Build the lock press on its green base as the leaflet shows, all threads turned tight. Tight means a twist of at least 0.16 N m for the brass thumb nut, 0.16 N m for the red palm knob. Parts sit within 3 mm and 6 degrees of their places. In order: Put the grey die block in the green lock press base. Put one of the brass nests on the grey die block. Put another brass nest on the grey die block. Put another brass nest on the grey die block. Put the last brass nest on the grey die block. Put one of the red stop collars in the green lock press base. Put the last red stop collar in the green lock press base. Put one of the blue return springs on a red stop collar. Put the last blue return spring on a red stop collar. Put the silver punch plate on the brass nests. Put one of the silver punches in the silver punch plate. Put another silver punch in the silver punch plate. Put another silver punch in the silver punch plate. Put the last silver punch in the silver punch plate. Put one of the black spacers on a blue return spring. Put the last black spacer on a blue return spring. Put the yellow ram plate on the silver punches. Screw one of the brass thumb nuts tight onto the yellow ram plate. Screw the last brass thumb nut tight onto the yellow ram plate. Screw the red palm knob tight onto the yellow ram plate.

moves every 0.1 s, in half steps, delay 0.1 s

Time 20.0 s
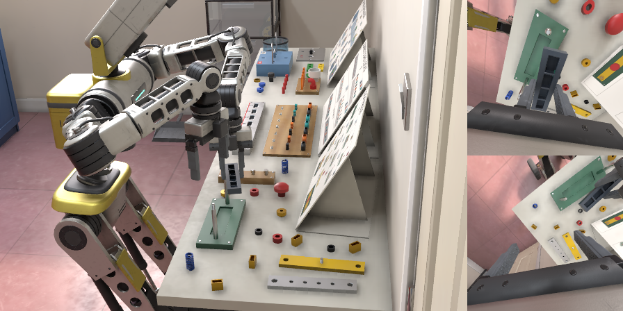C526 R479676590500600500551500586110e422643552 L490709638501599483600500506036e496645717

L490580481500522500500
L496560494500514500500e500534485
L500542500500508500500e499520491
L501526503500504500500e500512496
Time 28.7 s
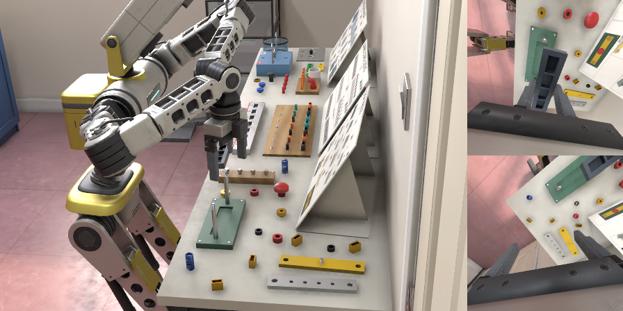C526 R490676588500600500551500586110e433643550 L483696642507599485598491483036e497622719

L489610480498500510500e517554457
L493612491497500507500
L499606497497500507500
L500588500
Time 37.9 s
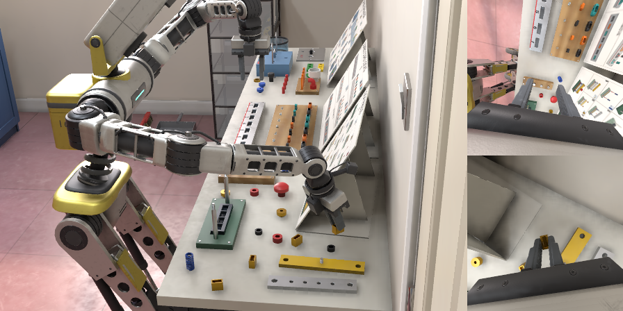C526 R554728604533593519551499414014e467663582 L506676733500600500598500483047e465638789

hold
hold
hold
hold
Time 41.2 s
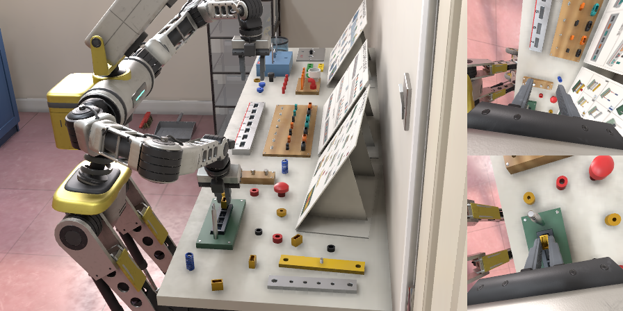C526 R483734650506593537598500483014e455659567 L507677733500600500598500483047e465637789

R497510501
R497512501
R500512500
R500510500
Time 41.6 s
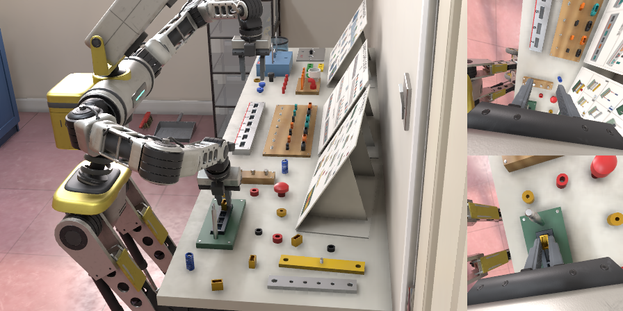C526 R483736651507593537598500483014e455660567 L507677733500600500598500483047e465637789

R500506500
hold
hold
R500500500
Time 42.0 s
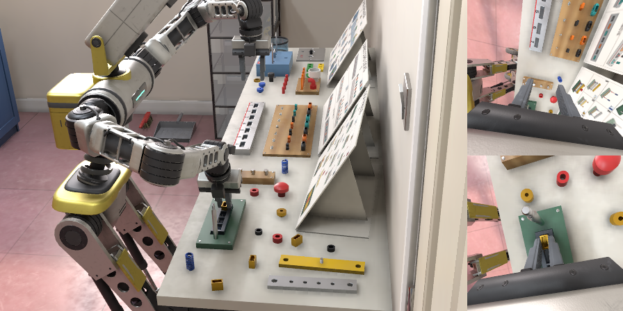C526 R483738651506593537599500483014e455661567 L507677733500600500598500483047e465637789

hold
R500500500500500500512
hold
R500498500
R500488500
R500476500
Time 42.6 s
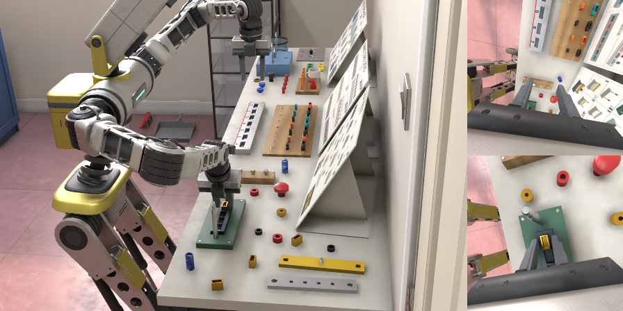C526 R483737651506593537599500483026e455661567 L507677733500600500598500483047e465637789

R503464499500504500500
R507456494497508501505
R524446477495514502500
R546440460493522501500e484458491
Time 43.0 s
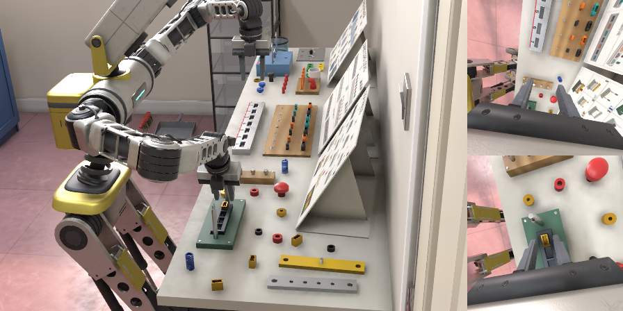C526 R484730650507593536598500480031e454657567 L507677733500600500598500483047e465637789

R569454442490528503500
R582478425490530504500
R589498419490532504500
R591510420490534504500
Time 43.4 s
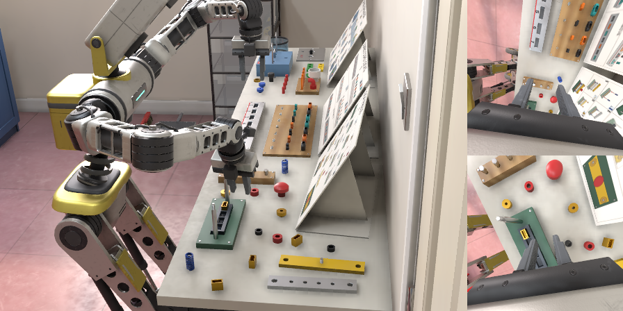C526 R498721638511595528592500461031e451651565 L507677733500600500598500483047e465638789

R591518420489534506500
R588520421491532507500e524504521
R579522428491528505500
R570522440492522503500
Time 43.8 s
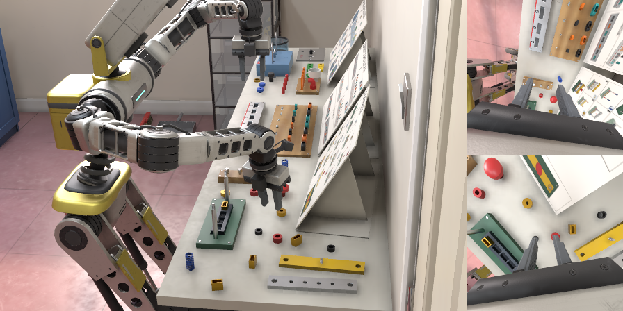C526 R515723623513597519581501442031e455653568 L507676733500600500598500483047e465638789

R549528459495516502500
R529530477497510501500
R511528489
R502520496
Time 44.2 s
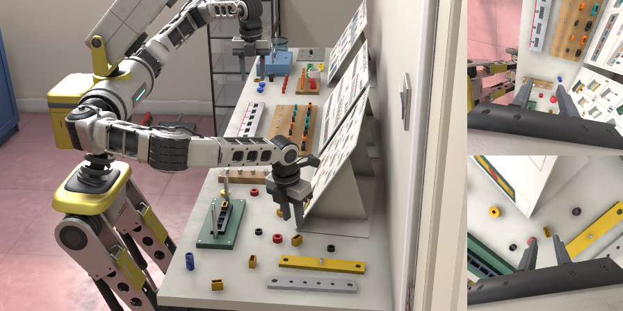C526 R528729611512598513571501430031e460656572 L507677733500600500598500483047e465638789

R497512501
hold
hold
hold
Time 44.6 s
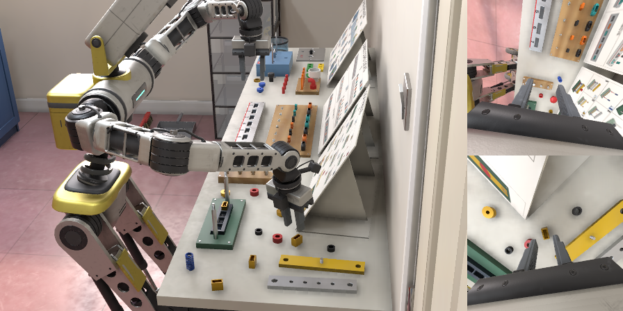C526 R528732611512598513571500430031e460657572 L507677733500600500598500483047e465638789

R504514502
R505526504
R504532506
R505528504498498499500
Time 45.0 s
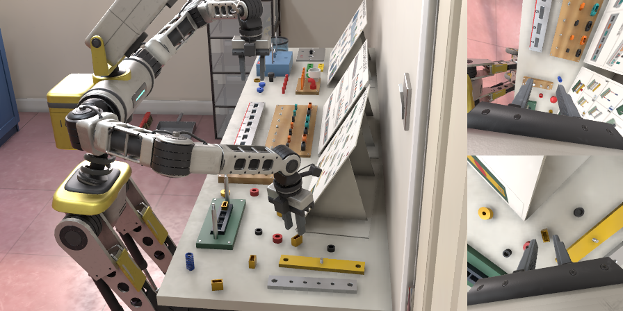C526 R529735611512598513571500430031e461659573 L507677733500600500598500483047e465638789

R505528504
R503526503
R502518501
R502506501
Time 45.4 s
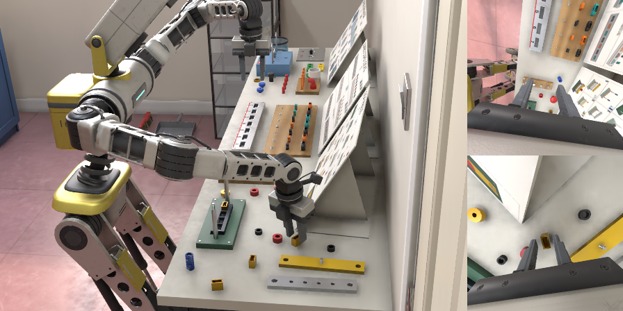C526 R530742612512599512572500430031e462662575 L507677733500600500598500483047e465638789

hold
R500500500500500500469
hold
hold
hold
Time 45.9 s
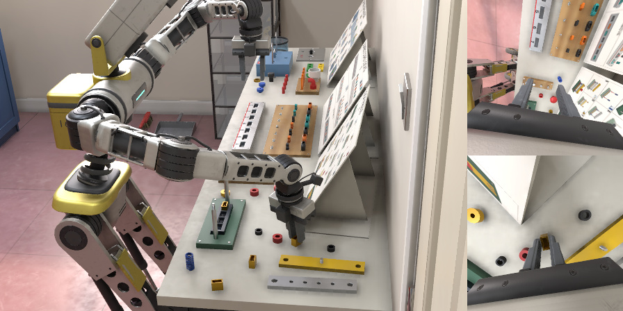C526 R530742612512599512572500430014e463663575 L507677733500600500598500483047e465638789

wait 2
R500490500
R498478499
R492466503500496500500
R481458510500490500500
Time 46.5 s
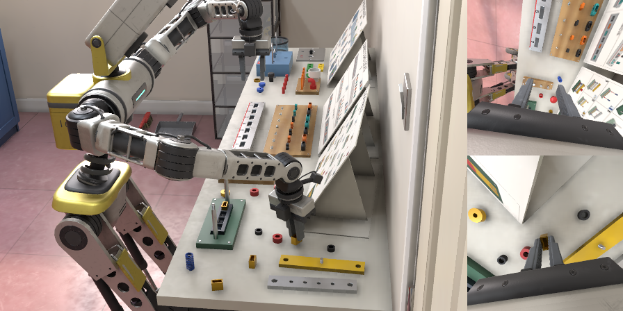C526 R530740612512599512572500430014e462662575 L507677733500600500598500483047e465638789

R453458524500482500500
R427460535500474500500e469464470
R407470542500466500500
R397482547501464503500
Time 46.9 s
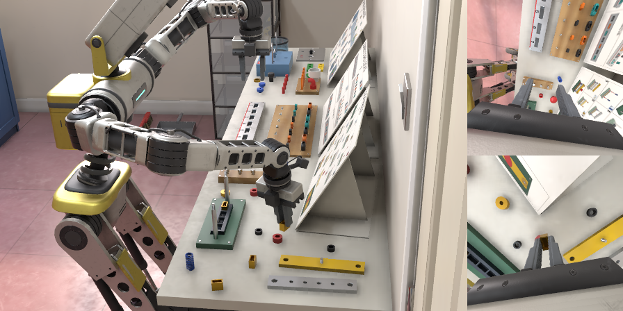C526 R520731617511598513580499440014e457655570 L507677733500600500598500483047e465638789

R394490550501462503500
R394492550501462503500
R399494547501466503500
R409496543500470500500e490490494
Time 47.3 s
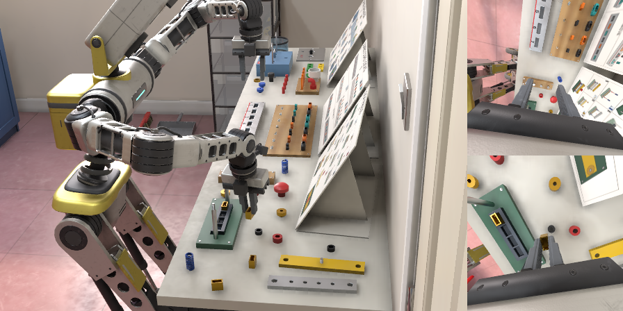C526 R500728626507598516592499461014e451653564 L507677733500600500598500483047e465638789

R428506533500478500500e495494496
R450516523501484503500e502502501
R473520513
R491520505500496500500
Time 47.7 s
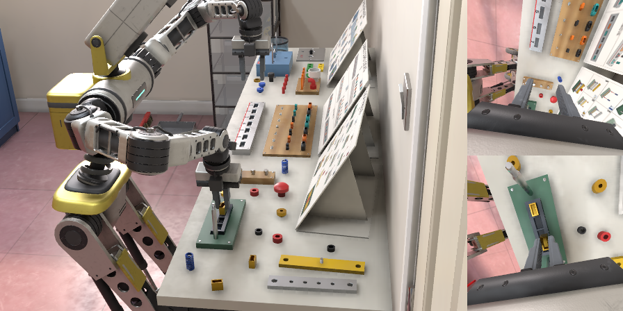C526 R483729634504599517598499480014e450652563 L507676733500600500598500483047e465637789

R498518499
R500516500
hold
R500502500
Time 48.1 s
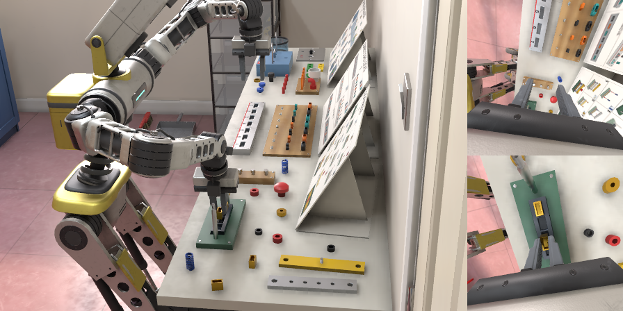C526 R480733635503598517599500483014e450654564 L507677733500600500598500483047e465638789

R500500500
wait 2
R500506500
R499510502
R499512502
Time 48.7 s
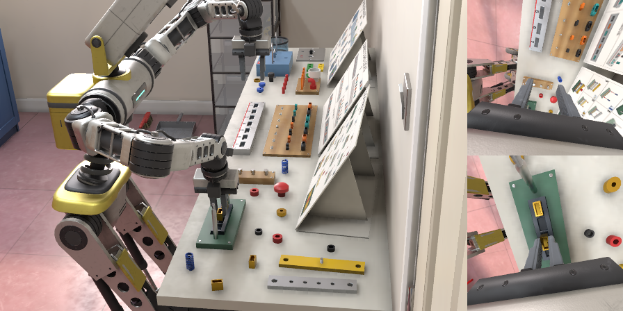C526 R480734635503598517599500483014e451654564 L507677733500600500598500483047e465638789

R500512500
R500512500
R500512500
R500510500502500501500
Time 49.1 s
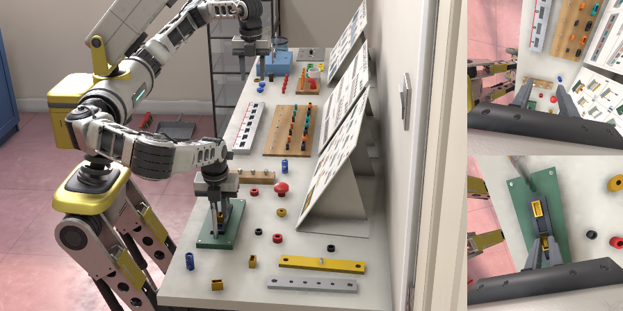C526 R480737635503598517599500483014e451656564 L507677733500600500598500483047e465638789

R500506500
hold
hold
R500500500500500500512
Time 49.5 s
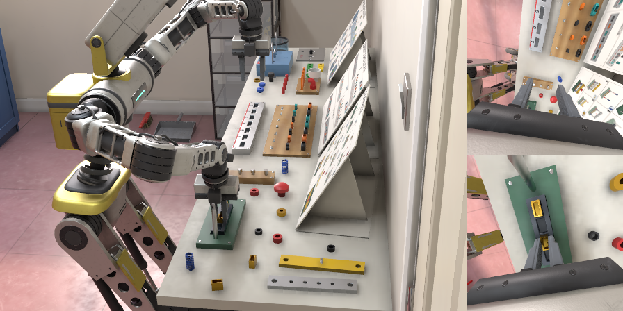C526 R480738635503598518599500483014e451656564 L507676733500600500598500483047e465638789

R500498500
R500488500
R500476500
R500466500
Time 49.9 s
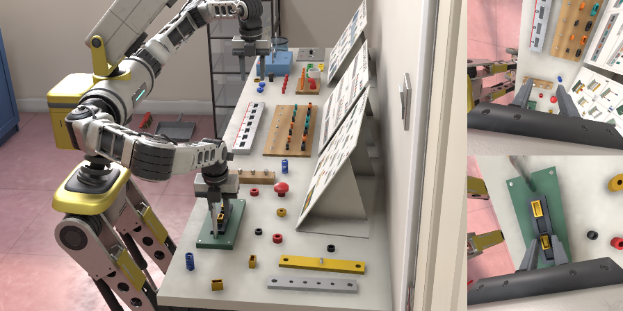C526 R481736635503598518599500483026e451656564 L507677733500600500598500483047e465638789

R502456496497500501500
R505432489496502500500
R510414480493502501505e481452494
R518420460493502501500e473458491
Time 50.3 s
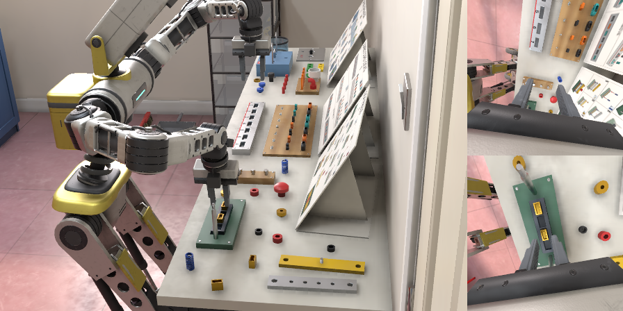C526 R481724633503599516598500482026e449651563 L507677733500600500598500483047e465638789

R529440438493502501500
R538476416490500503500
R546510402490500503500
R548536398490502503500
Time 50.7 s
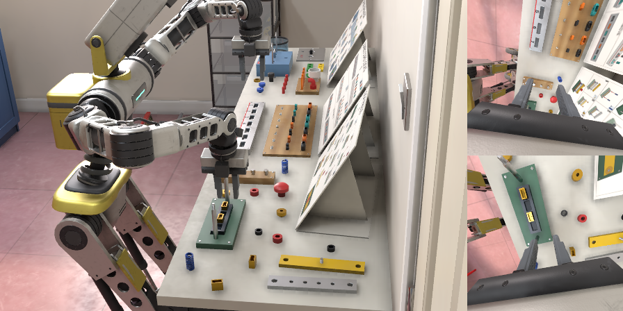C526 R488714619502600509598500482031e442645560 L507676733500600500598500483047e465637789

R545548400488502502500
R541552409488502502500e503514499
R539550421491502501500
R526544446
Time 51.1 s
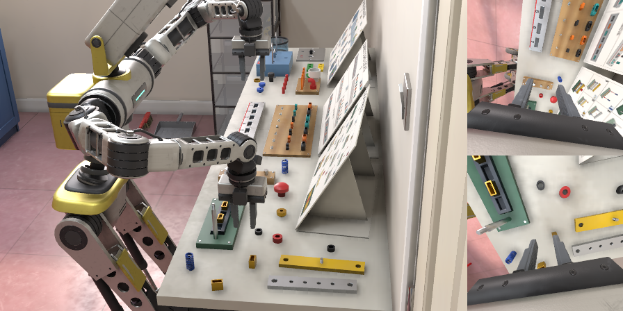C526 R497723600500600503598501480031e440650557 L507677733500600500598500483047e465638789

R513540468496500500500
R505530483
R501520492
R497510497
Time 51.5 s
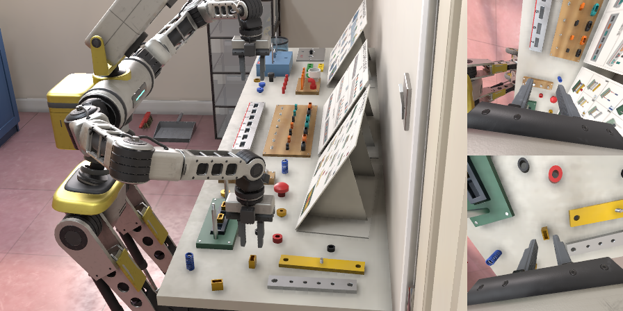C526 R501731591500600500598500480031e441653558 L507677733500600500598500483047e465638789

hold
R500500500
hold
R502504501
R500520500500502500500
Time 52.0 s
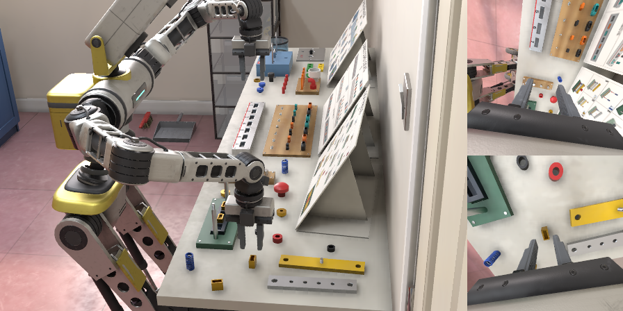C526 R500733591500600500598500480031e441654558 L507677733500600500598500483047e465638789

R500536500
R500542500500502500500
R500538500
R500526500
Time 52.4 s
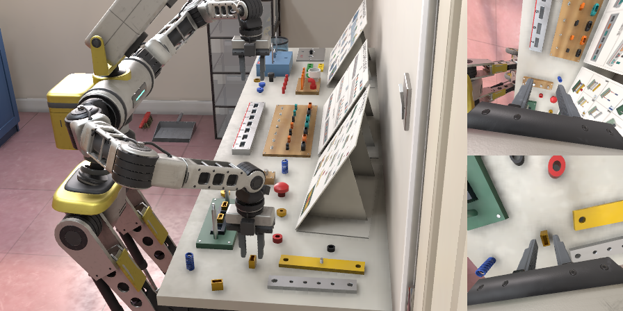C526 R500740591500600500598500479031e443656558 L507677733500600500598500483047e465638789

R500512500
hold
hold
R500500500500500500469
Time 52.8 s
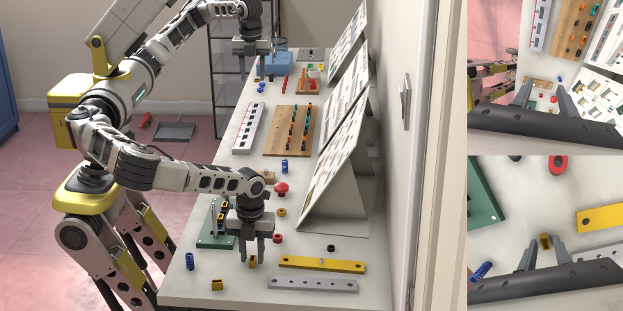C526 R500743591500600500598500479031e443658558 L507677733500600500598500483047e465638789

hold
hold
hold
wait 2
R500488500
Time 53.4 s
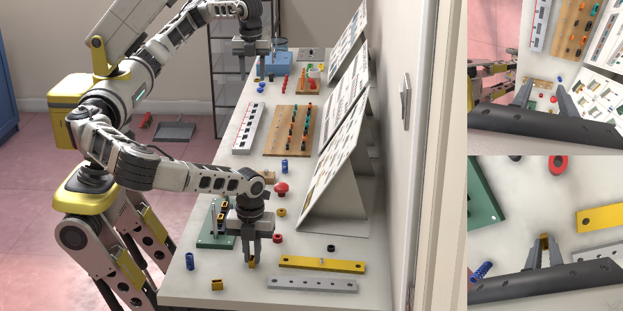C526 R500743591500600500598500479014e443658558 L507677733500600500598500483047e465638789

R499478502
R495470511
R491466529
R481464557500498500500
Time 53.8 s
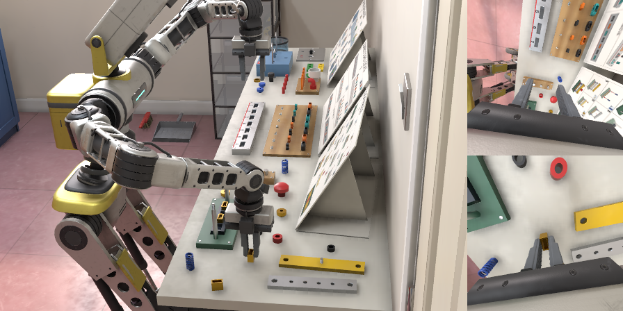C526 R500738593500600500598500479014e442657558 L507677733500600500598500483047e465638789

R471466583e518478514
R465468598500498500500e525474519
R462470603502496501500e534480527
R464472606e540478534
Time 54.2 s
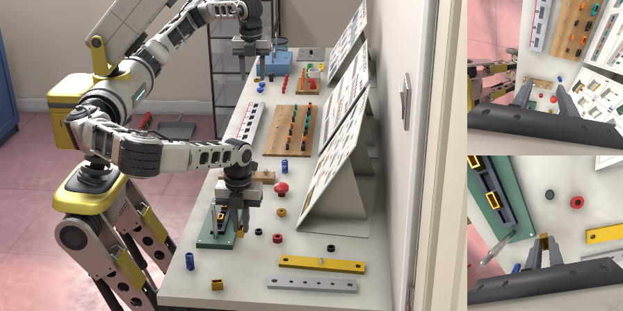C526 R493730611500600500598500480014e446652561 L507677733500600500598500483047e465638789

R464476606500498500500
R462484603500498500500
R465494596502496501500
R474512574
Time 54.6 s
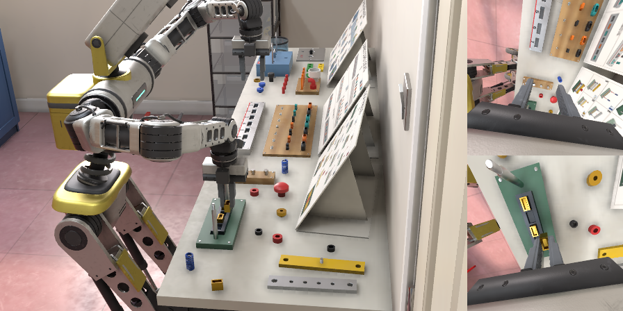C526 R485726634500600500598500482014e456648570 L507677733500600500598500483047e465638789

R483526547
R491528522
R497524507
R500520500
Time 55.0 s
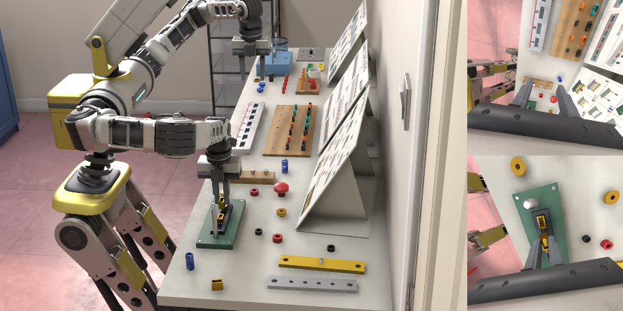C526 R482731642500600500599500483014e463650577 L507677733500600500598500483047e465638789

R501516498
hold
R502502501
hold
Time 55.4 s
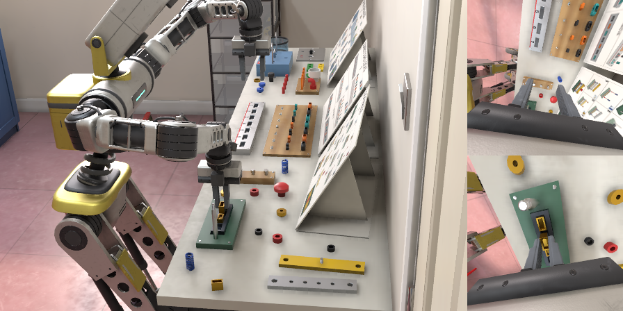C526 R482734642500600501599500483014e463652578 L507677733500600500598500483047e465638789

R500500500
hold
R500506500
R502512501
R502512501
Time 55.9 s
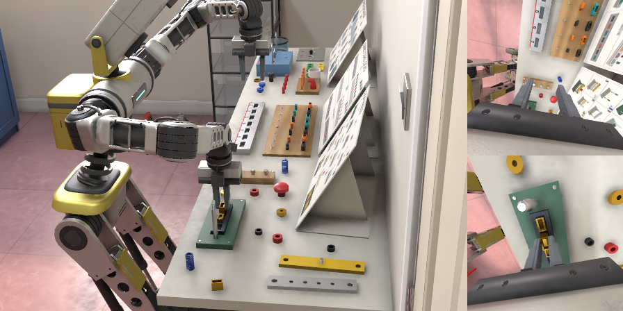C526 R482734642500600501599500483014e464652578 L507677733500600500598500483047e465638789

R500510500
R500512500501500498500
R500512500
R500510500
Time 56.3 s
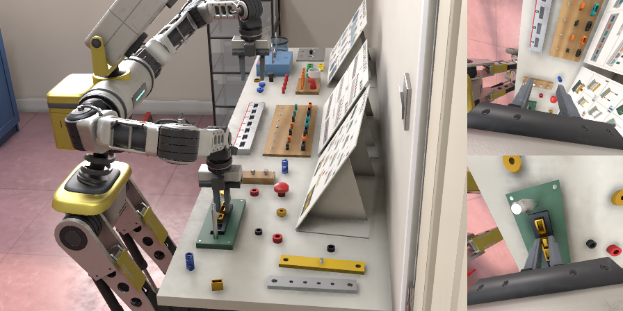C526 R482737643500600501599500483014e464654578 L507676733500600500598500483047e465638789

R500506500
hold
hold
hold
R500500500500500500512
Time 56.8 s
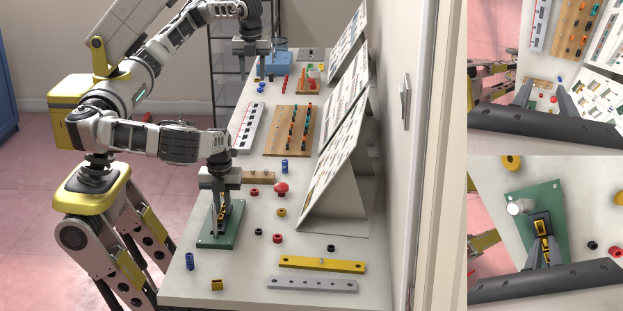C526 R482738643501600501599499483014e464655578 L507677733500600500598500483047e465638789

R500498500
R500488500
R500474500
R501464498500504500500e494472498
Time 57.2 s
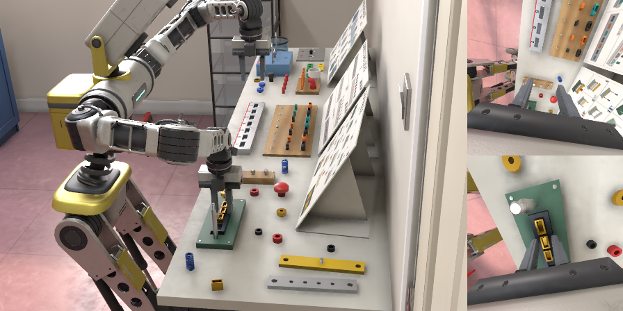C526 R482737643501600501599499483026e464654578 L507677733500600500598500483047e465638789

R500454496498512499500
R500432485496522500500
R500410472495530502505
R503408445495538502500
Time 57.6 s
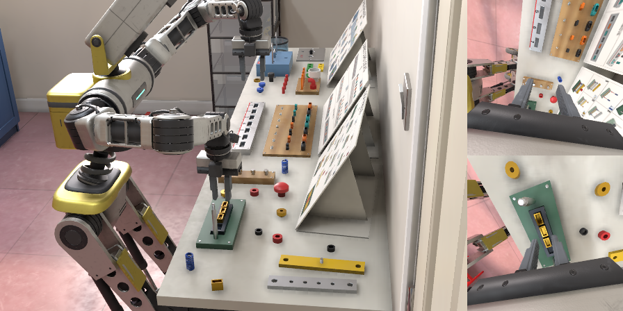C526 R482724640501600499596499472026e462647576 L507677733500600500598500483047e465637789

R503420417495546502500
R504446394494550504500
R505472381493550506500e424498443
R505494377495552507500e427508451
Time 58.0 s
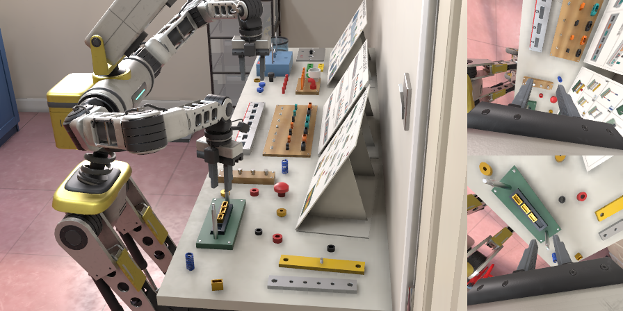C526 R483709621498600495580499441031e448641565 L507677733500600500598500483047e465637789

R503506376495552507500
R504516374495552507500
R503524376495552507500
R501538382495550507500
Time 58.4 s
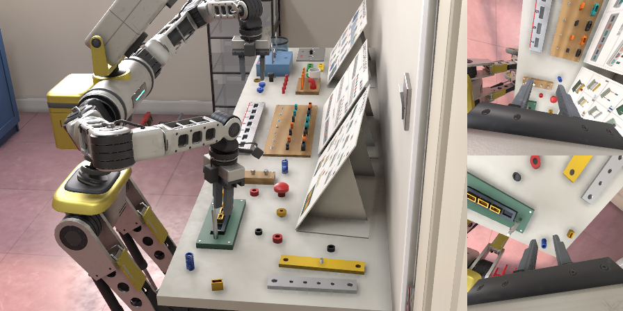C526 R484710598492600495556500417031e433644555 L507676733500600500598500483047e465638789

R498550389495546507500
R493562411495540507500e480522490
R491568436498532506500e491518494
R493562465498522504500
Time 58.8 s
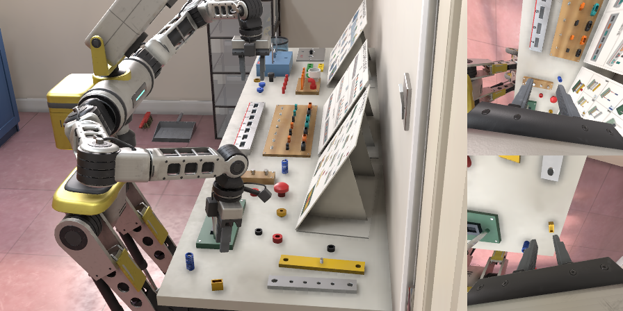C526 R483722573484599497521500402031e426650551 L507676733500600500598500483047e465638789

R493550484497514501500
R491534496498506499500
R489520500
R493510501
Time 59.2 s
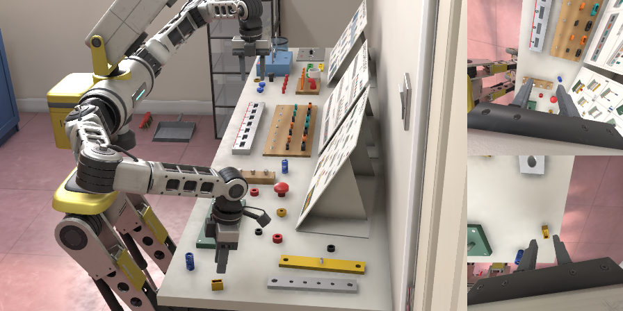C526 R481731570483598498512500401031e425654551 L507677733500600500598500483047e465637789

hold
hold
hold
R499512497500504500500
R497526497500506500500
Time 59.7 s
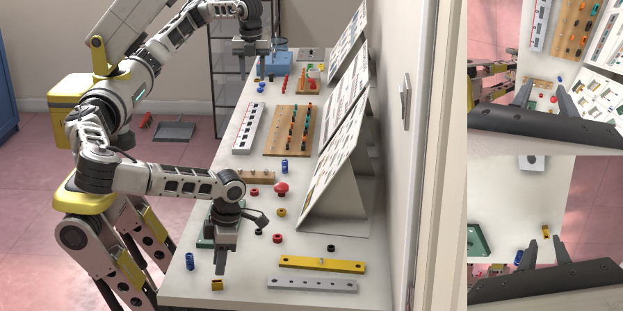C526 R481732570483599498512500401031e425654551 L507677733500600500598500483047e465637789

R497532497500508500500
R496528498500508500500e503520499
R496528498
R496526498
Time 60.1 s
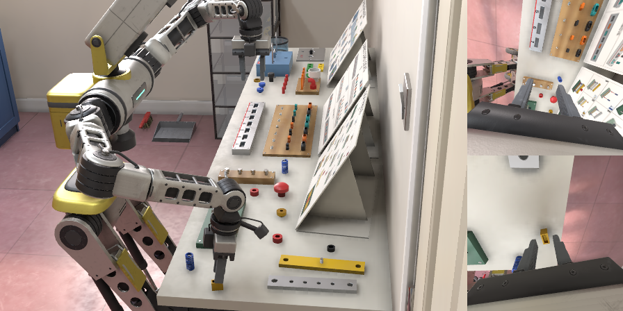C526 R480738569483598499507500400031e425657550 L507676733500600500598500483047e465637789

R497516501
R498508499
hold
hold
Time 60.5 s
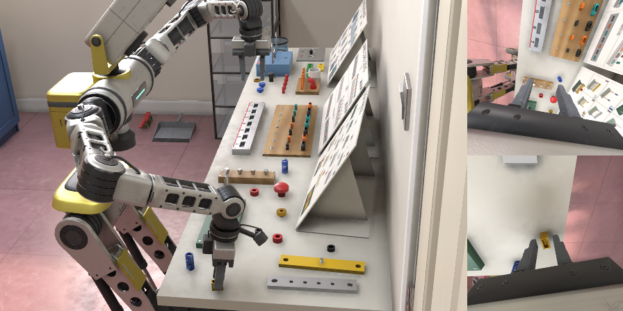C526 R479742569483599499506500400031e426659550 L507677733500600500598500483047e465637789

R500500500500500500469
hold
hold
hold
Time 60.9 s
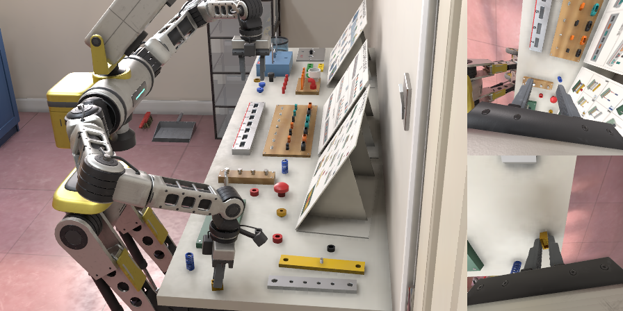C526 R479742569483599499506500400014e426659550 L507677733500600500598500483047e465637789

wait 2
R500488500
R500476500
R501462503500496500500
R501450507500488500500
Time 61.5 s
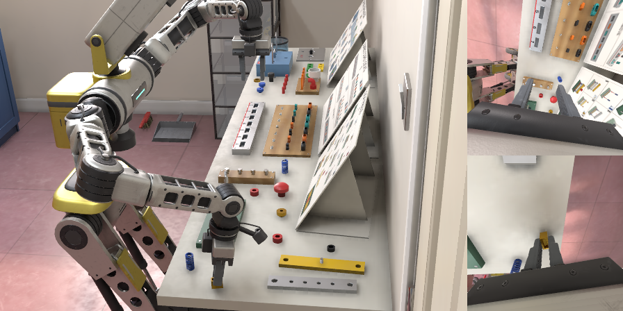C526 R479740569483599499506500400014e425658550 L507677733500600500598500483047e465637789

R500430522500478500500
R499414539500472500500
R501408556500466500500
R499412571499460502500e521462511
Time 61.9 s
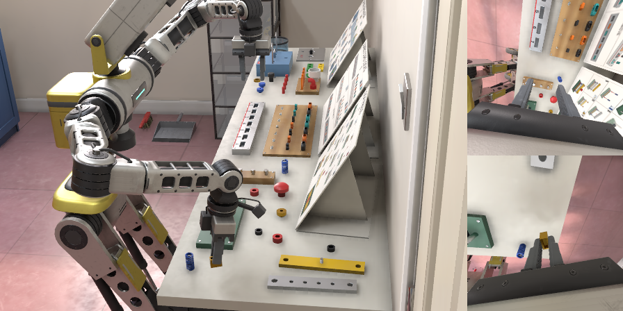C526 R479728572484599497518500402014e423655550 L507677733500600500598500483047e465637789

R499418584501456503500
R500424591502456501500
R500430595500454500500
R500436597500454500500
